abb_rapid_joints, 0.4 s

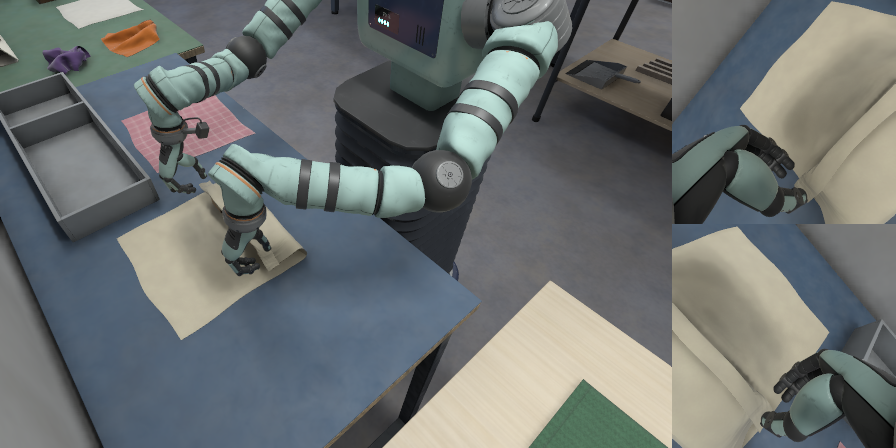R joints 51 16 -23 73 77 -129 78, 530 -125 69, -50 0 -87, 87 -1 -50, 22, tips 13 22 104, 18 57 105, 4 57 105. L joints 60 27 -43 71 88 -113 78, 536 120 69, -50 1 -87, -87 1 50, 23, tips 12 -22 105, 18 -57 105, 3 -57 106. Torso joints 307. Base. Camera 725 559 679, -42 -50 -75, -76 65 0
T_ROB_R: MoveAbsJ [51.4,16.3,-22.7,72.9,76.6,-129.0,78.3], vmax, fine, tool0;
T_ROB_R: g_MoveTo 22.3;
T_ROB_R: Set_thumb [13.0,21.9,104.4];
T_ROB_R: Set_index [17.7,57.0,105.4];
T_ROB_R: Set_middle [3.5,56.6,104.8];
T_ROB_L: MoveAbsJ [59.8,26.9,-43.3,70.6,88.2,-113.1,78.0], vmax, fine, tool0;
T_ROB_L: g_MoveTo 22.7;
T_ROB_L: Set_thumb [12.5,-21.7,104.8];
T_ROB_L: Set_index [17.9,-56.7,105.4];
T_ROB_L: Set_middle [3.3,-57.2,105.6];
Set_torso [306.8];
Set_base [0.0,0.0,0.0];

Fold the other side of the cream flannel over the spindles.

T_ROB_R: MoveAbsJ [56.8,17.0,-24.3,64.5,64.0,-110.5,65.9], vmax, fine, tool0;
T_ROB_R: g_MoveTo 34.2;
T_ROB_R: Set_thumb [13.0,15.9,104.4];
T_ROB_R: Set_index [17.7,63.0,105.4];
T_ROB_R: Set_middle [3.5,62.5,104.7];
T_ROB_L: MoveAbsJ [63.4,24.6,-42.5,62.4,76.0,-100.0,67.8], vmax, fine, tool0;
T_ROB_L: g_MoveTo 34.2;
T_ROB_L: Set_thumb [12.5,-15.7,104.8];
T_ROB_L: Set_index [17.9,-62.8,105.4];
T_ROB_L: Set_middle [3.3,-62.2,105.6];
